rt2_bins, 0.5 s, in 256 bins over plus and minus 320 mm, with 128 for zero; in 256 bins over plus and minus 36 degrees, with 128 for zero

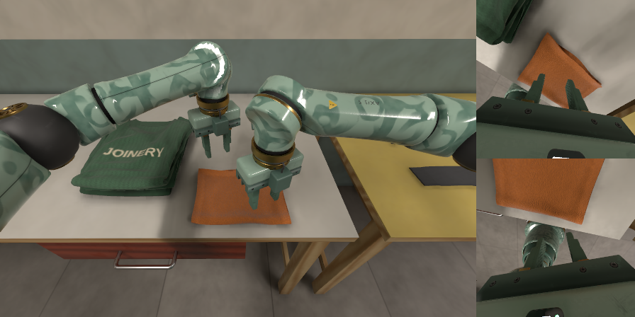R 420 -55 941, -3 1 -100, 43 -90 -2, 42. L 570 54 943, -2 1 -100, 46 -89 -2, 42. Base. Head 0 45. Camera 179 0 1301, 71 0 -71, 0 -100 0

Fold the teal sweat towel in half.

0 101 144 130 126 124 60 158 122 114 130 126 125 59 158 128 128 128 128 128
